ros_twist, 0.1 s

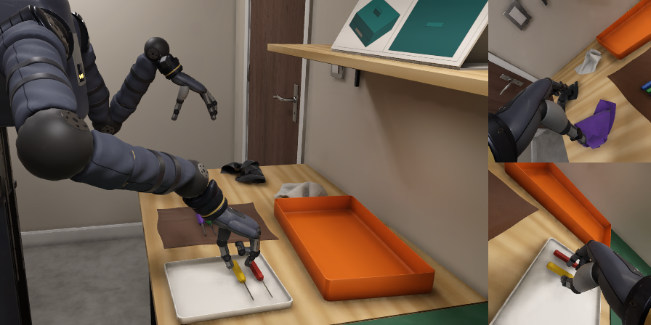R 447 -296 38, 0 0 -100, 100 7 0, 12, tips 15 28 124, 16 66 126, 6 44 74, -10 40 66, -21 39 59. L 414 252 239, 0 0 -100, -100 0 0, 96, tips 15 12 123, 21 -106 124, 4 -106 125, -13 -107 122, -28 -104 102. Base. Camera 264 -1173 520, 20 94 -28, 98 -20 2

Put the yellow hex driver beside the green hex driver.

right_twist: {linear: {x: 0.000, y: 0.000, z: 0.000}, angular: {x: 0.00, y: 0.00, z: 0.00}}
right_gripper: {position: 0.011}
right_thumb: {thumb_x: 0.000, thumb_y: 0.000, thumb_z: 0.000}
right_index: {index_x: 0.000, index_y: 0.000, index_z: 0.000}
right_middle: {middle_x: 0.000, middle_y: 0.000, middle_z: 0.000}
right_ring: {ring_x: 0.000, ring_y: 0.000, ring_z: 0.000}
right_little: {little_x: 0.000, little_y: 0.000, little_z: 0.000}
left_twist: {linear: {x: 0.000, y: 0.000, z: 0.000}, angular: {x: 0.00, y: 0.00, z: 0.00}}
left_gripper: {position: 0.096}
left_thumb: {thumb_x: 0.000, thumb_y: 0.000, thumb_z: 0.000}
left_index: {index_x: 0.000, index_y: 0.000, index_z: 0.000}
left_middle: {middle_x: 0.000, middle_y: 0.000, middle_z: 0.000}
left_ring: {ring_x: 0.000, ring_y: 0.000, ring_z: 0.000}
left_little: {little_x: 0.000, little_y: 0.000, little_z: 0.000}
cmd_vel: {linear: {x: 0.000, y: 0.000}, angular: {z: 0.00}}
